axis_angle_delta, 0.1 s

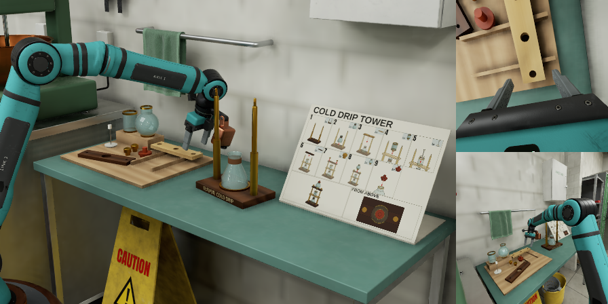R 800 -39 858, -8 33 -94, 98 22 -1, 80. Camera -262 -1679 1466, 56 77 -31, 81 -59 0

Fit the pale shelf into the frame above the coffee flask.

position: 0.0 0.0 -0.4; rotation: -0.59 -0.43 0.68 0.1
